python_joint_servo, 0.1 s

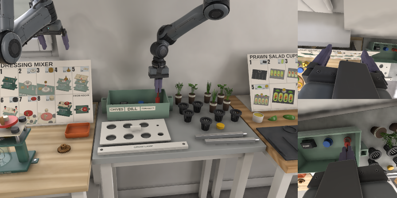R joints 39 35 -83 78 -54 -33 109, 378 -211 104, 0 0 -100, 17 -98 0, 5. L joints -21 6 -6 132 35 -91 -26, 356 270 332, 34 0 -94, 0 -100 0, 94. Torso joints 707. Base. Camera -758 -154 617, 89 -1 -45, 0 -100 1
right.servo_j([0.680, 0.614, -1.441, 1.363, -0.949, -0.578, 1.903])
right.gripper.move(0.005)
left.servo_j([-0.370, 0.105, -0.109, 2.307, 0.608, -1.585, -0.460])
left.gripper.move(0.094)
torso.move(0.707)
base.move(0.000, 0.000, 0.000)

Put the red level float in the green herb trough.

right.servo_j([0.678, 0.609, -1.444, 1.352, -0.941, -0.576, 1.896])
right.gripper.move(0.001)
